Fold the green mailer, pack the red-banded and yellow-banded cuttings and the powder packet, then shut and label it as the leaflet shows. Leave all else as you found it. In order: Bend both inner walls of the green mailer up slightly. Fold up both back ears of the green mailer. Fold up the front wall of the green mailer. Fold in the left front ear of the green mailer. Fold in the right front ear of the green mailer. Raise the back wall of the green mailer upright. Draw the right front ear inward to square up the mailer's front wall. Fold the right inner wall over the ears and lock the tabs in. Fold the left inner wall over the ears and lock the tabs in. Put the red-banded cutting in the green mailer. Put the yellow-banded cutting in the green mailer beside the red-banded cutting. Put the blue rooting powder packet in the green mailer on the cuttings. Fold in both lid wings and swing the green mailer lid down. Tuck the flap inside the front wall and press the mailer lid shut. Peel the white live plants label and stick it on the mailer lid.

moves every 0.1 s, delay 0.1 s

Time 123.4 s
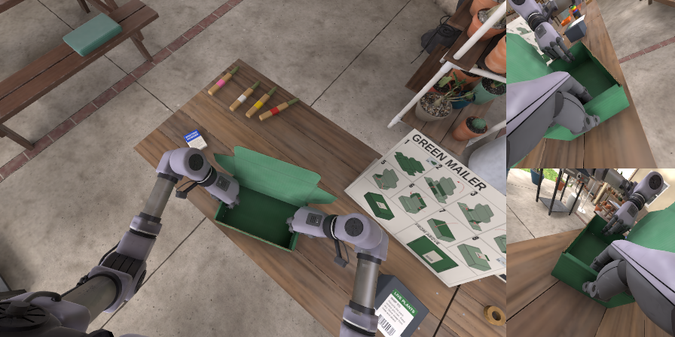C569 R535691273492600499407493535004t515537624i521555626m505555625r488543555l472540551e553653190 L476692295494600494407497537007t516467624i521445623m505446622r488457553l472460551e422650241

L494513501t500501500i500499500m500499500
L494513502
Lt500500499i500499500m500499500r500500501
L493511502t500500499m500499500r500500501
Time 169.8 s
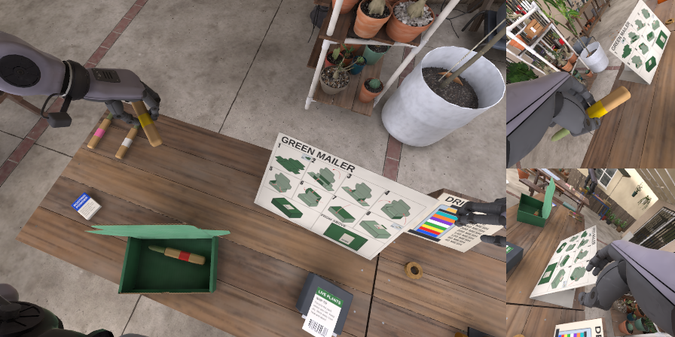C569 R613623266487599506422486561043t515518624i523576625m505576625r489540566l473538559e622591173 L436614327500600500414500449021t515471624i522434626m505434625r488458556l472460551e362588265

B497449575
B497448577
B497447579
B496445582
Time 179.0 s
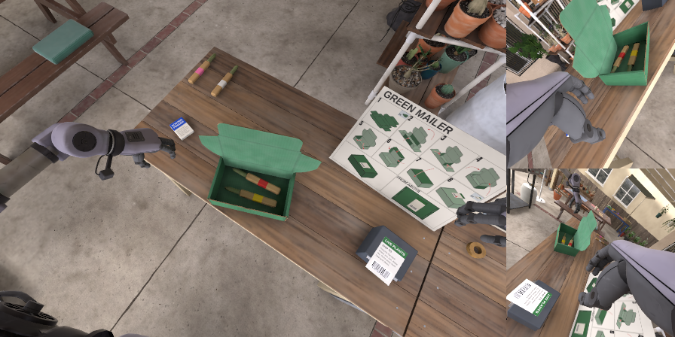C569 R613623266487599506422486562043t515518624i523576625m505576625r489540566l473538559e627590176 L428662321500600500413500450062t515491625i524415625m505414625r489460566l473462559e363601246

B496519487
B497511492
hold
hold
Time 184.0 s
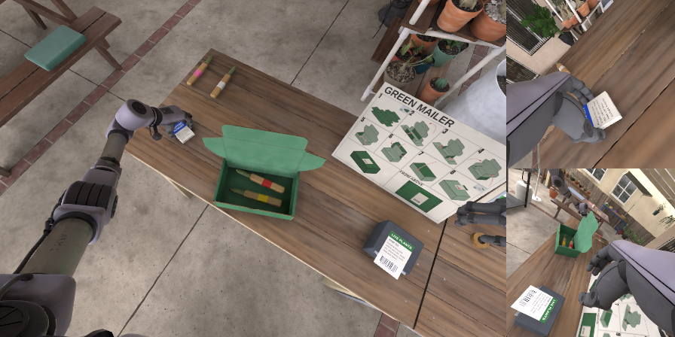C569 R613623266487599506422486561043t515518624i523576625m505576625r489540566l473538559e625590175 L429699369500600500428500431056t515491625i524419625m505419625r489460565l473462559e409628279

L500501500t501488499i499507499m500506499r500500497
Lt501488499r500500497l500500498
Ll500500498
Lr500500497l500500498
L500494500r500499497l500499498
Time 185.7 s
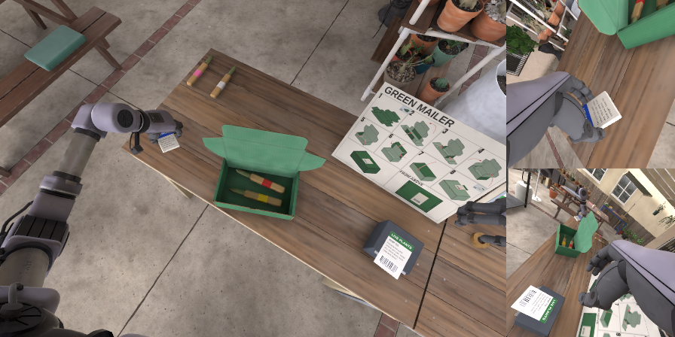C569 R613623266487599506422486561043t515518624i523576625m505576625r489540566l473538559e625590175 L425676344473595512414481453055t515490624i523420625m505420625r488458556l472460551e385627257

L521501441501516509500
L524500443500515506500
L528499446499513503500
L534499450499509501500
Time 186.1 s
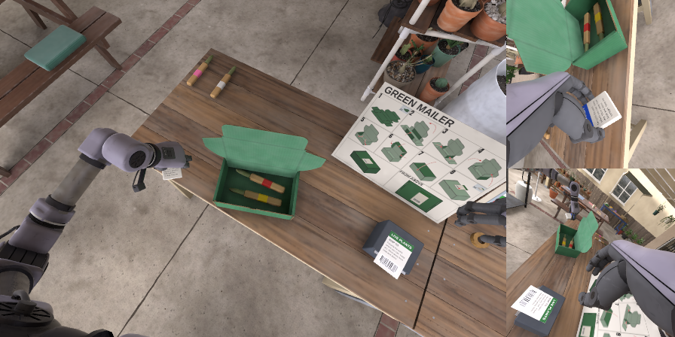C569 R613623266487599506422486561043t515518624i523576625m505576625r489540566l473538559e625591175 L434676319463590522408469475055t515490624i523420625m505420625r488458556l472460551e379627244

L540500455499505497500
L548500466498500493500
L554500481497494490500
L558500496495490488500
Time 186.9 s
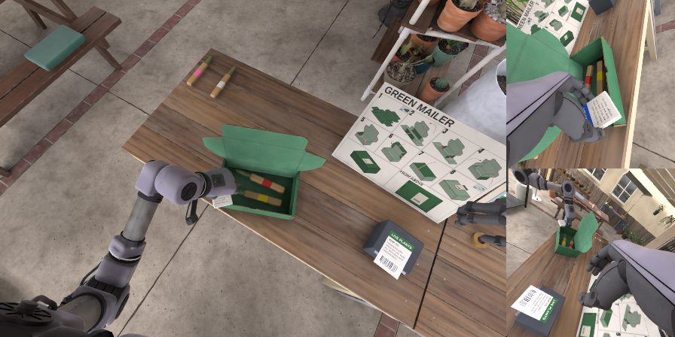C569 R613623266487599506422486561043t515518624i523576625m505576625r489540566l473538559e625590175 L478676300483598512405487471055t515490624i523420625m505420625r488458556l472460551e418651230

L558490507492497489500
L546490505494499491500
L521494502
L503499500
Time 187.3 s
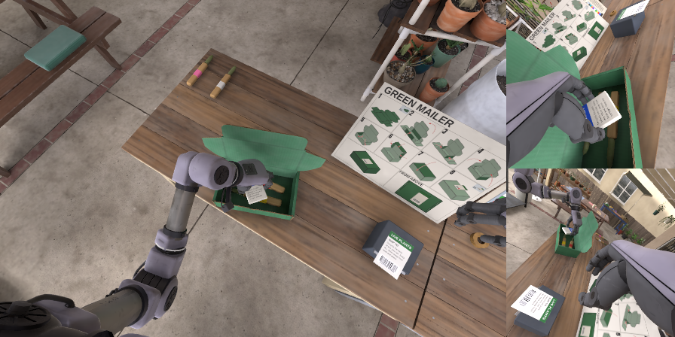C569 R614622266487599506422486561043t515518624i523576625m505576625r489540566l473538559e625590175 L502672303499600500406499467055t515490624i523420625m505420625r488458556l472460551e443652233

hold
hold
L501516511
L502532519
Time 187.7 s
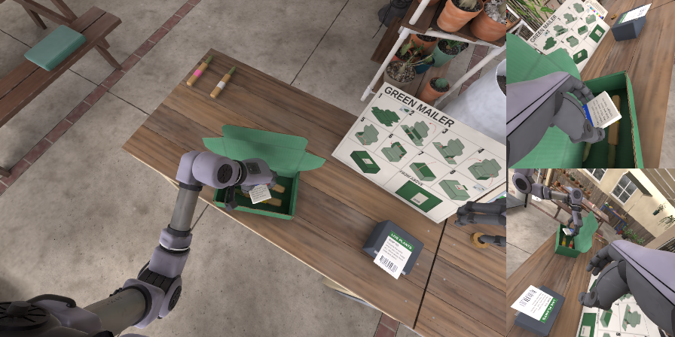C569 R613623266487599506422486561043t515518624i523576625m505576625r489540566l473538559e625590175 L503672303500600500406500467055t515490624i523420625m505420625r488458556l472460551e444652233

L502539515
L501537504501499499500
L500530499
L499519499500500500500t500491499i500505500m500504499r500499500
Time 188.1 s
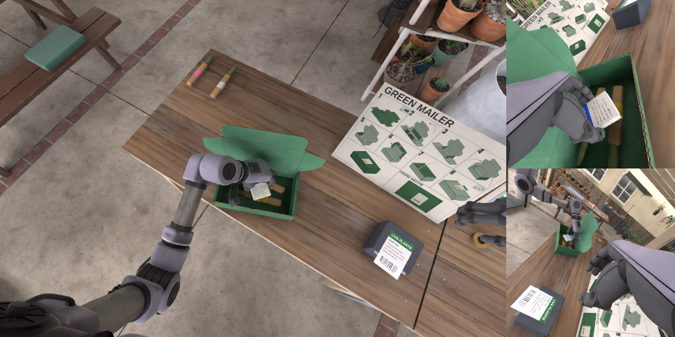C569 R613623266487599506422486561043t515518624i523576625m505576625r489540566l473538559e625590175 L504687308500600500406500466055t515490624i523420625m505420625r488458556l472460551e442652235

L500509501t500497500i500502500m500501500r500499500
Lt500501500i500499500m500499500r500501500
L500500500r500501500
Li500499500m500499500
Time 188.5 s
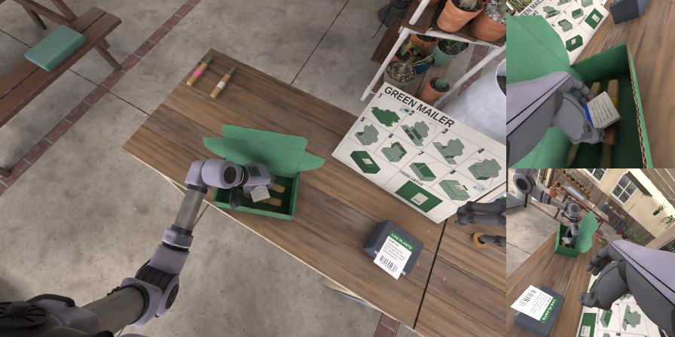C569 R613623266487599506422486561043t515518624i523576625m505576625r489540566l473538559e625590175 L504692308500600500406500466057t515491624i524420625m505419625r488457556l472460551e442652234

Lt500501500i500499500m500499500
Lt500503500i500497500m500497500
Lt500507500i501492500m500492500r500501503l500501502
Lt500505500r500501505l500501504
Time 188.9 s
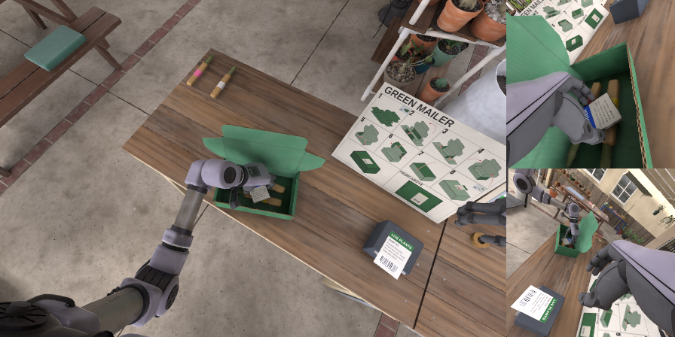C569 R613623266487599506422486561043t515518624i523576625m505576625r489540566l473538559e625590175 L504692308500600500406500466062t515493624i524417625m505417625r488458556l472460551e442652234

Lt500502500r500500507l500501505
Lr500501506l500501505
Lr500501505l500501504
Ll500501503
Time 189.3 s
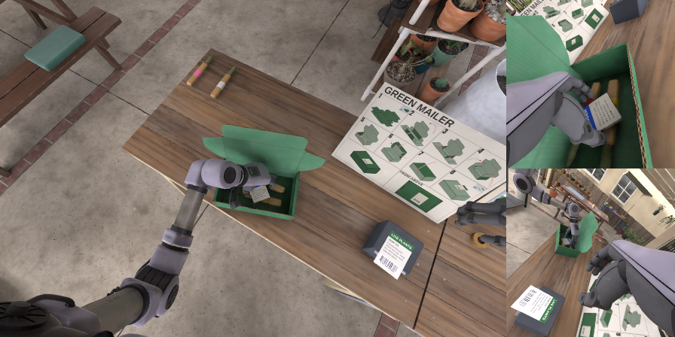C569 R613623266487599506422486561043t515518624i523576625m505576625r489540566l473538559e625590175 L504692308500600500406500466072t515497624i524411625m505410625r489459563l473462557e442652234

Lr500500502
Ll500500501
R499502501501499500500t500501500i500499500m500499500 L500498500
R496514504508492499500t500505500i500496500m500495500 L500488499
R491526508515485499500 L499475498
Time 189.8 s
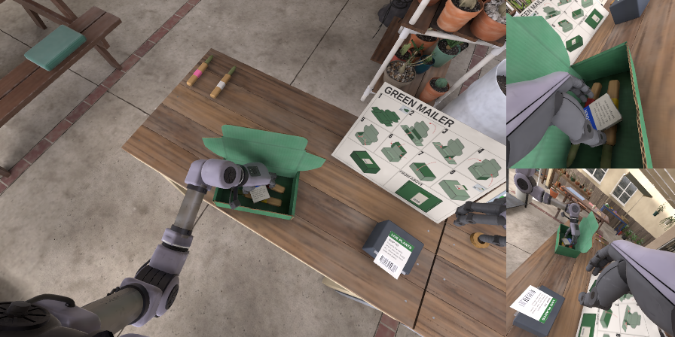C569 R613624266487599508421485559043t515518624i523575625m505576625r489540566l473538559e625591175 L504691308500600500406500466071t515497624i524411625m505410625r489460566l473462559e442652234

R487532511518482498500i500496500 L495463494
R484531512518482498500t501506500m500498500r500500499 L490457489502501500500t500499500i500502500m500502500
R482531513519483498500t500499500i500500501r500499500 L480459482509507497500t500495500i499506500m500505500
R480529514520484498500t500502500i500499500m500498500r500500499 L469466478518513495500t500492500i499509500m500509500
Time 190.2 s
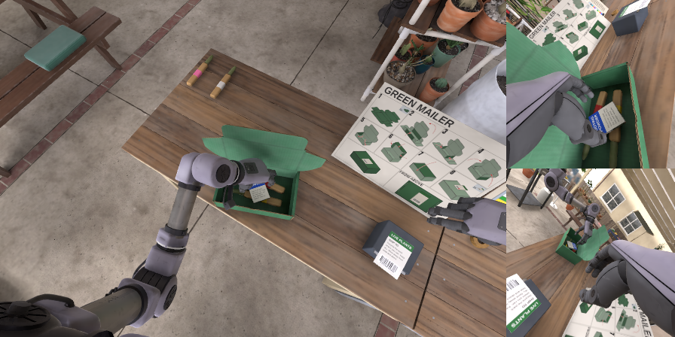C569 R607637272484594530408475531032t515524624i523571625m505571625r489540566l473538559e619607178 L501674305501600504405502468070t515496624i524411625m505411625r489460566l473462559e441652233

R476528514520484499500t500498500i500500501m500501500r500500501 L459474481524518493500t500489500i499511500m500511500
R474527516521485499500i500500499m500501500 L455481487528522491500t500489500i499511500m500511500
R470525517522486498500 L453487494530523491500t500489500i499507500m500511500
R469523516521487498500 L454491500530523491500t500491500i500505500m500505500
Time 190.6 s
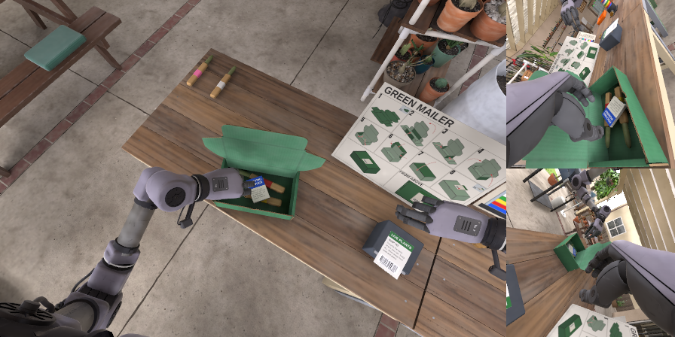C569 R596648280476581554404471501033t515523624i523571625m505571625r489540566l473538559e609623183 L484663299517591537402519500046t515485624i523424625m505424625r489460566l473462559e411649225

R471519516520488498500 L457495506528521491500t500497500i500504500m500504500
R471515515519489499500 L460497511526518492500t500497500
R471513514519490499500 L464500515525517492500t501497500m500503500
R468512515520490499500i500500501 L464502519525517492500t500499500m500501500
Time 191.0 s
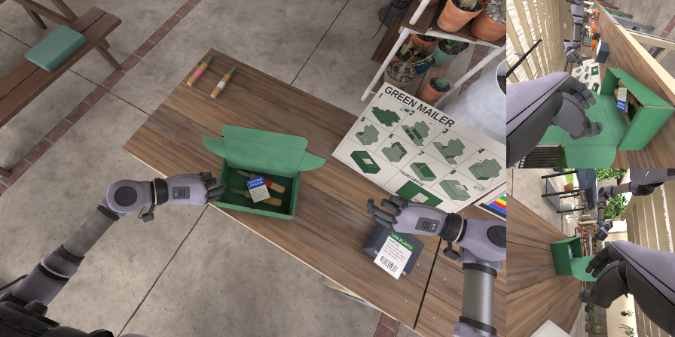C569 R583656287466562570406477475034t515522624i523571625m505571625r489540566l473538559e597634189 L468660302543567560410523538035t515479625i523429625m505429625r489460566l473462559e381632221

R464511516521490499500 L465502523526517493500
R461509517522490500500 L469502526526517493500m500499500
R459506517524491500500 L475502526525516492500
R458504516524492500500 L482503524524515493500
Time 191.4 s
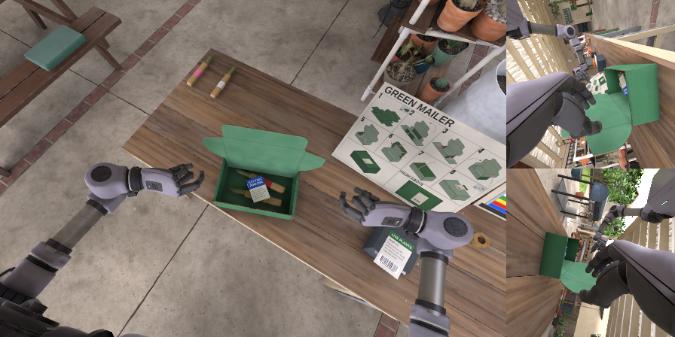C569 R566659294455537581411489456034t515522624i523571626m505571625r489540566l473538559e584643195 L455659311567537565427512568033t515478625i523429625m505429625r489460566l473462559e377628225

R463502512520493500500 L489503518520513494500
R480500507511496500500 L495502511511507497500
R495500502
hold
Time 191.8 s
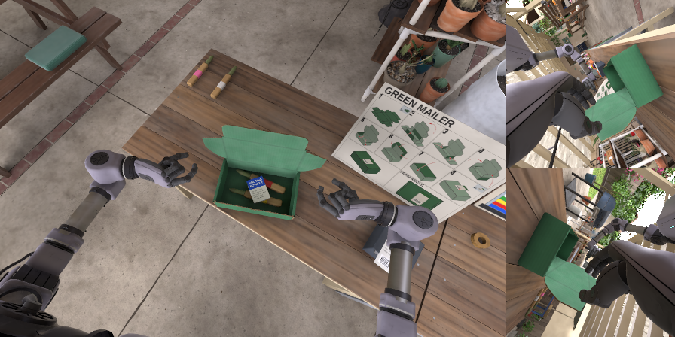C569 R553659299448517584415500448034t515522624i523571626m505571625r489540566l473538559e572648200 L451659317578517560439500579034t515478625i523429625m505429625r489460566l473462559e383633234

hold
R503501512500497500500i500499500 L502500512500503500500t500499500i500501500m500501500
R506501524500494500500t500504499i500497499m500498499r500500499 L505501523500506500500
R507499531500493500500t500501500i500499500m500499500 L508500530500507500500
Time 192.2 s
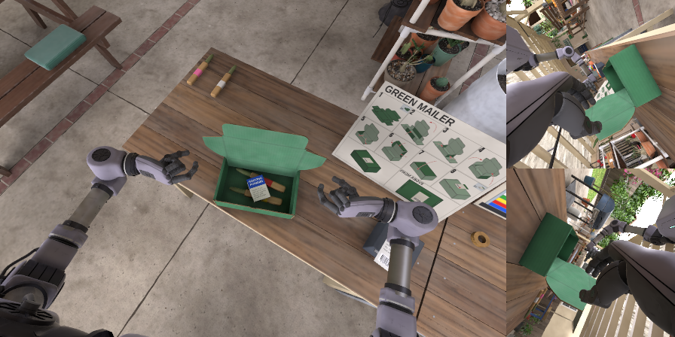C569 R554660302446517582416500445034t515522624i523571626m505571625r489540566l473538559e573647203 L452659320580517558441500581033t515478625i523430625m505429625r489460566l473462559e385634236

R505501529499493500500t500502500i500498500m500499500 L507501528499507501500t500499500
R500502526499492499500t500506499i500496499m500497499r500500498l500500499 L510502525499507501500
R494501525500492499500t501512498i499494499m500494499r500500497l500500497 L515501522500508500500
R485500518t500498501i500502500m500500501r500500501l500500501 L522500512
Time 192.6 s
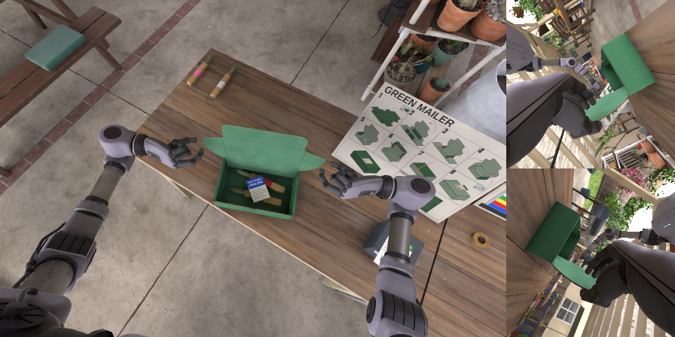C569 R554660314436517575424500435026t515527623i522567625m505569624r489540565l473538559e574642222 L456660332586517549451500587032t515477625i523430625m505430625r489460566l473462559e397638252

R478501508 L523501500
R484502501499500500500m500504501l500500502 L514502495
Rt500497500
hold
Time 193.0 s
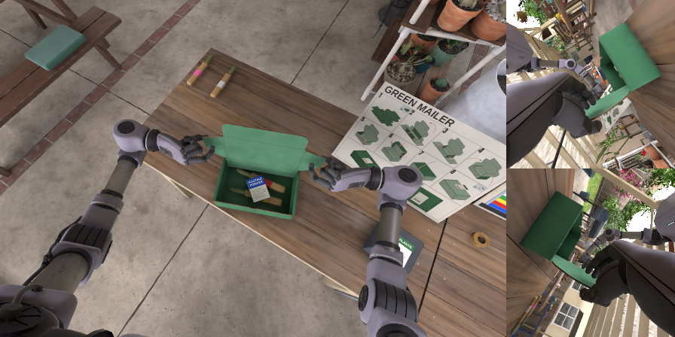C569 R548660317435518574425500434031t515524625i523570625m505570625r489540566l473538560e570641228 L464660333587517546453500588031t515476625i523430625m505430625r489460566l473462559e404640257

Rt500504500i500499500m500498500 L500500499t500498500i500501500m500502500
Rt500505500i500496500m500495500 Lt500495500i500505500m500505500
Rt500505500m500495500 L500500500t500495500
Rt500505500i500496500m500495500 Lt500495500i500505500m500505500
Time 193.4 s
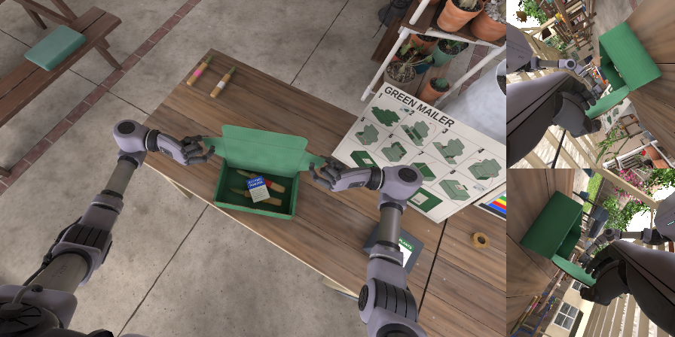C569 R548660317435518574425500434025t515527624i522568625m505567625r489540566l473538559e570641228 L464660333587517546453500588026t515474625i522433625m505433625r489460566l473462559e404640256

Rt500504500i500496500m500495500 Lt500495500i500505500m500505500
Rt500504500i500496500m500495500 Lt500495500i500505500m500505500
Rt500504500i500495500m500495500 Lt500495500i500505500m500505500
Rt500504500i500495500m500495500 Lt500495500i500505500m500505500
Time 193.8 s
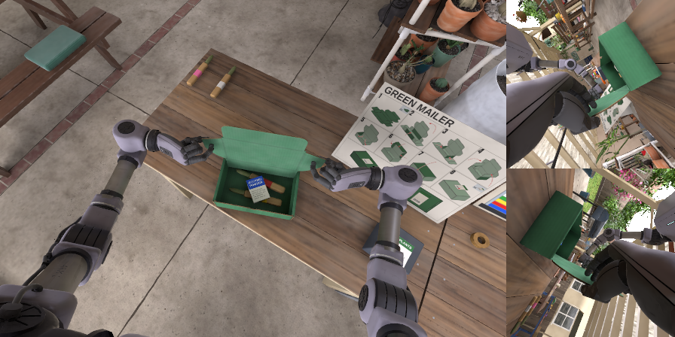C569 R548660317435518574425500434015t515532624i522563625m505561625r489540566l473538559e570641228 L464660333587517546453500588015t515468625i522439625m505439625r489460566l473462559e404640256

Rt500504500i500495500m500495500 Lt500495500i500505500m500505500
Rt500499500i500495500m500500499 Lt500500499i500505500m500501500
Ri500495500 Lt500500499i499505500m500500499
Ri500495500m500501499
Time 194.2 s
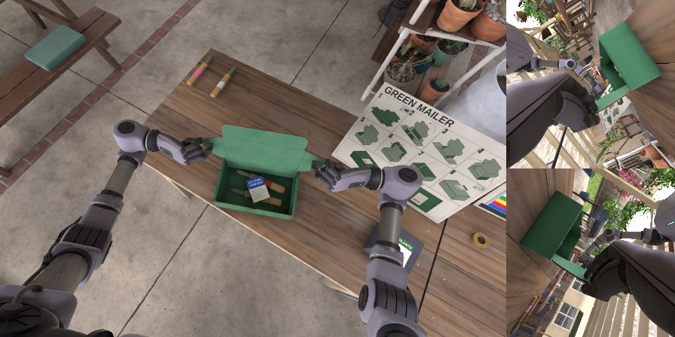C569 R548660317435518574425500434010t515533625i521557625m505559625r489540566l473538559e570641228 L464660333587517546453500588009t515466625i521444626m505442626r489460566l473462559e404640256

Ri499495500 Lt501492499i500502499m500504499
Rt500504499i500499499 Lt501486497i500504498m500507498r500500497l500500498
Rt501510497i500497498m500497499r500500498l500500499 Lt502482495i500506497m500508497
Rt501516496i500495498m500495498r500500497l500500497 Lt501485495i499507497r500500497l500500497
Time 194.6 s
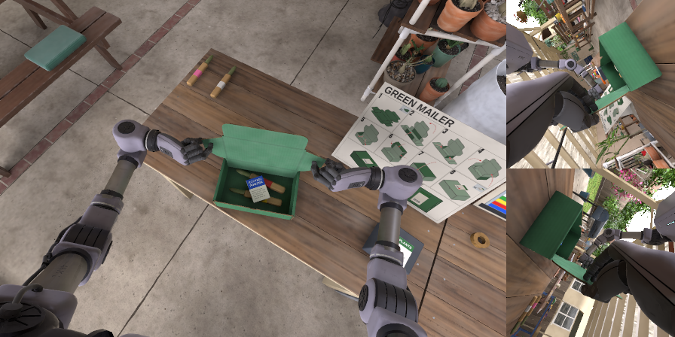C569 R548660317435518574425500434010t515532625i521555625m505560625r489540566l473538559e570641228 L464660333587517546453500588004t515463624i521445626m505443625r489460565l473462558e404640256

Rt501515495i499493497m500494497 Lt501488496i499508497m500509496r500500497
Rt501510497i499491497r500500497 Lt501490497i499509497r500500497l500500498
Rt501509497i499490496m500495498r500500497l500500498 Ll500500498
Rl500500498 Lr500500497l500500498
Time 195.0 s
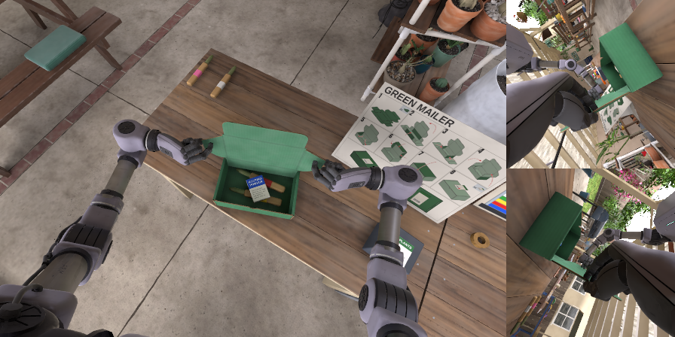C569 R548660317435518574425500434002t515538623i521555625m505557624r489540563l473538557e570641228 L464660333587517546453500588002t515461624i521445625m505444625r489460561l473462556e404640256

Rm500496499r500500497l500500498
R500500499l500500498 L500500499r500499497l500499498
R498500495500502500500r500501497l500501498 L500500495500498500500
R496500490500504500500 L500500489500496500500
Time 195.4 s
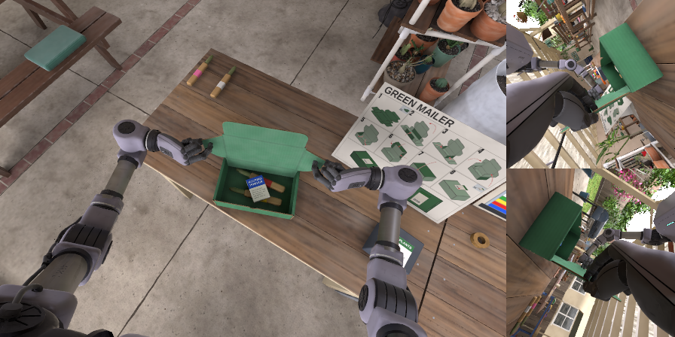C569 R548660317435518574425500434002t515538623i521554625m505556624r489540559l473538554e570641228 L464660332587517546453500588002t515462624i521446625m505445625r488459558l473462553e404640256

R493501486500505500500 L501500484500495500500t502488496i499507497m500506497r500499499l500499498
R490500485500507500500r500501498l500501498 L503500483500493500500
R486500487500512500500 L507501483500489500500
R484500488500514500500t502511496i500495498m500499500r500501499 L510501483500486500500
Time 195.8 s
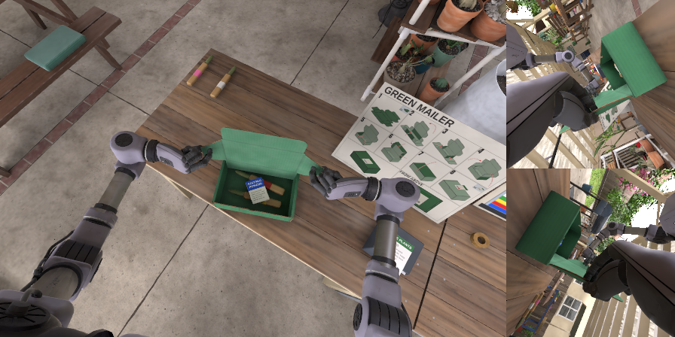C569 R545660312442518579419500441000t515537623i521551624m505553623r488541557l473539552e567645218 L465660326582517554445500584000t515462624i521448624m505447624r488458557l472461551e399641247

R488500492501510501500 L508500488500490500500i500503498m500502499r500499499l500499500
R495500498501504501500i500497499r500501500l500501499
hold
Rt501510497m500499499
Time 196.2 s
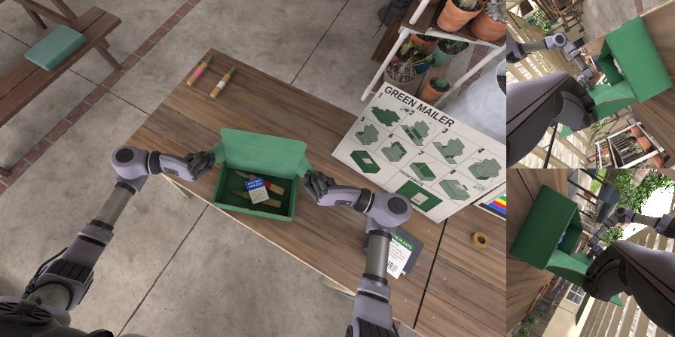C569 R542660309452517586413500451000t515538623i521551624m505553623r488542556l472540551e562649207 L467660323575518563436500577000t515461624i521448624m505447623r488457556l472460551e396642237

hold
hold
R490500498500507500500i500495498m500498499 L508500494500492500500
R481500495500514500500t501511496 L515500488500485500500
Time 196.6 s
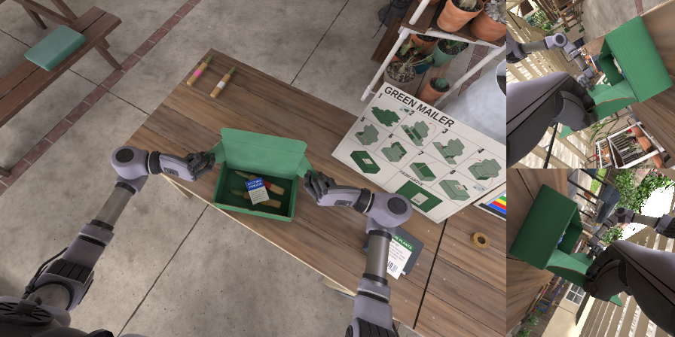C569 R542660309453517587412500452000t515538623i521552624m505553623r488543556l472540550e562650207 L467660323574518564435500576000t515461624i521448624m505447623r488457556l472460551e396642237

R479501493500515500500t501511497m500499500 L516501486500485500500
R483500498500513500500 L515500493500487499500
R488499502500510500500 L512500497500490499500
R490500501500507500500m500498499 L509501497500493500500
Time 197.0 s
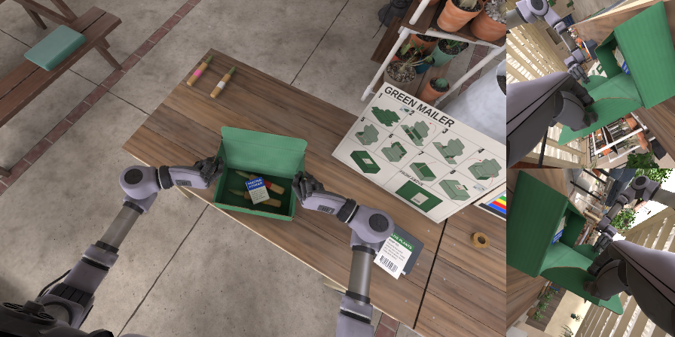C569 R535660308472518594404500472000t515539623i521553625m505553623r488543556l472540550e552652196 L473660319559517579420500560000t515461624i521446624m505447624r488457556l472460551e398644224

R493501500500504500500t501509497i499493498 L506501497
R494502498 L504502496i499507498m500504498
R495506491 L501506490
R495511484 L499511484
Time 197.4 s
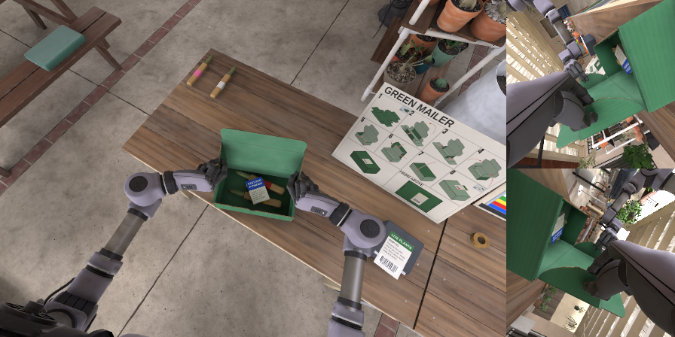C569 R532660307477518596403500477000t515538624i521553625m505553623r488543556l472540550e547653193 L474660317555517582417500556000t515461624i521446625m505446624r488457556l472460551e400645220

R495516480 L497517480
R495520480 L497520480
R496522483t504511496 L498522482
R497523485 L498523485
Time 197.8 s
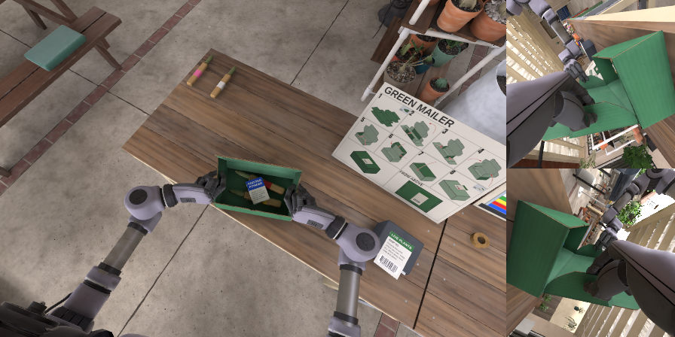C569 R531667299477517596403500477000t513537624i521553625m505553623r488543556l472540550e545653185 L473667309555517582417500556000t513461624i521446625m505447624r488457556l472460551e401644213

R498524488 L498524488
R499523490500501500500 L497523490500499500500
R498521492500510500500 L499520493500490500500
R496517494499518500500 L501517494499482500500t505489496
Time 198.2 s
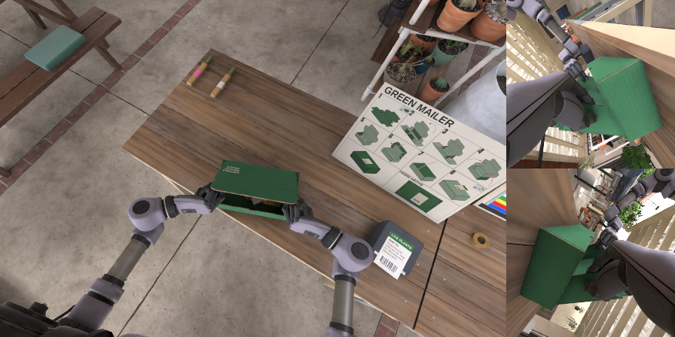C569 R531676294480517597402500479000t514538623i521552625m505553623r488543556l472540550e544652181 L472676305553516583416500554000t513461624i521446625m505447624r488457556l472460551e403644207

R497511496499514500500t504509497m500497498 L501511495499486501500
R499505499
L501501501500499500500
R499501500
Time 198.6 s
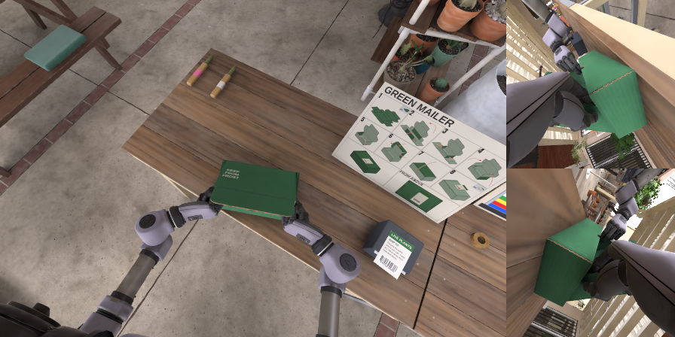C569 R530680293495517598400500495000t515538623i521552625m505553622r488543556l472540550e536651175 L471680304539517590408500540000t515461623i521447625m505447624r488457556l472460551e410644199

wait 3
Lt502493498i500504498m500502499
Lt500498500i500501500m500501500
L500500500t500501500i500499500m500499500
hold
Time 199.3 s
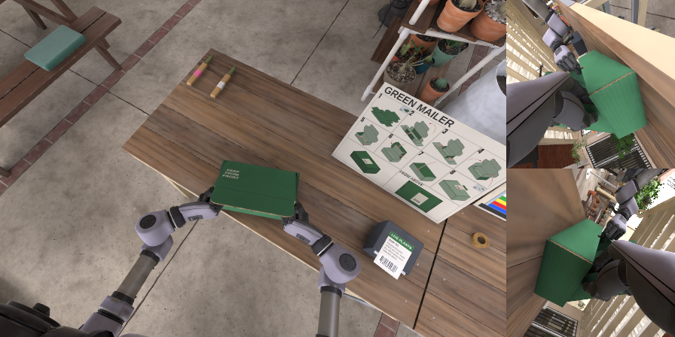C569 R530680293495517598400500495000t515538623i521552625m505553622r488543556l472540550e535651175 L472680304539517590408500540000t514461624i521447625m505447624r488457556l472460551e410644199

Lt501500500i500499500m500499500
Lt501500500i500498500m500498500
Rm500496498 Lt500503499i500496500m500496500
Lt500508499i501491500m500491500r500502504l500501503
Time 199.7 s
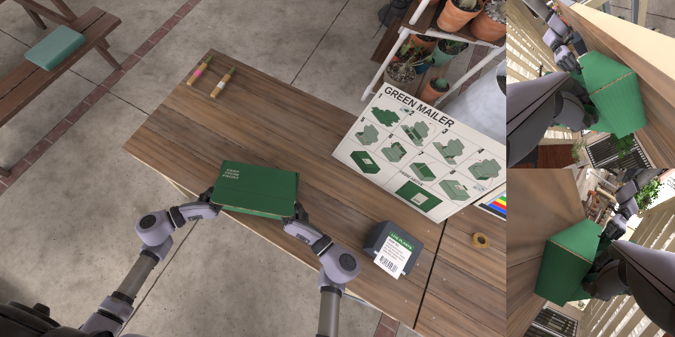C569 R530680293495517598400500495000t515538623i521552625m505553622r488543556l472540550e535651175 L471680304539517590408500540003t515464624i521445625m505446624r488457556l472460551e410644199

Lt501511499i501490500m500491501r500503506l500501504
Lt501508501r500503507l500501504
Lt500503501m500496501r500501506l500501504
Lt500499501r500500504l500501504
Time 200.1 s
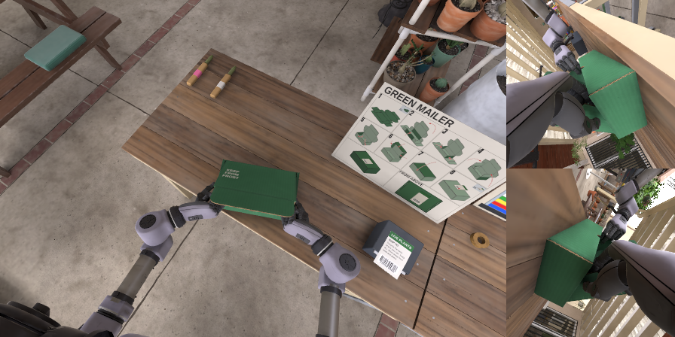C569 R530680293495517598400500495000t515538623i521552625m505552622r488543556l472540550e535651175 L472680304539517590408500540022t515473623i522435625m505436624r489460561l473461555e410644199

L499500497500501500500r500500503l500501504
L496499490500504500500l500501502
L494497483500507500500r500500501
L493497480500508500500
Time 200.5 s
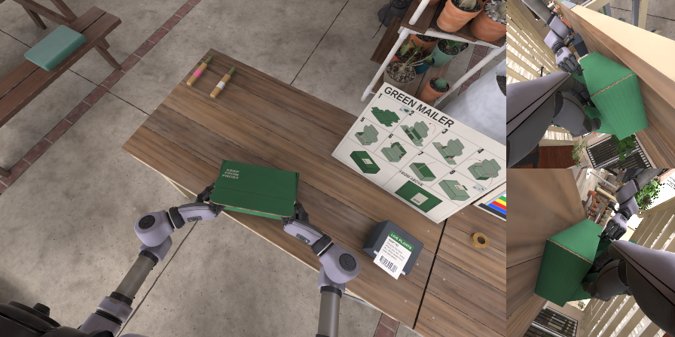C569 R530680293495517598400500495000t515538623i521552625m505552622r488543556l472540550e535651175 L471680302541517589409500542023t515472624i522434625m505434625r489460565l473462559e409643198

L491497481500508500500
L485496484500510500500
L480495487500511500500
L478495489500512500500
